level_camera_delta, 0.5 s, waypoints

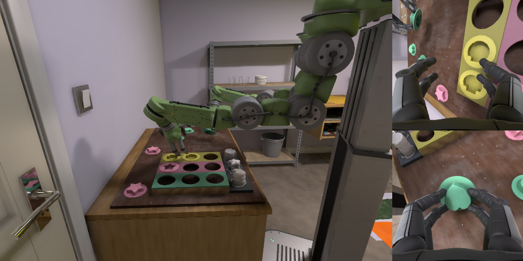R 68 374 1095, -25 75 -61, -89 8 46, 37, tips 18 -27 146, 18 26 146, -18 26 146, -18 -26 146. L -76 345 828, 26 77 59, 11 58 -81, 82, tips 18 49 146, 18 -49 147, -18 -50 147, -18 50 147. Base. Camera 456, -1 33 95, 100 3 0

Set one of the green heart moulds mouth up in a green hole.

R457448437432518501485t500507498i500489497m500489497r500512497 L536464582560501475501i500500500m500500500r500500500 B500500500
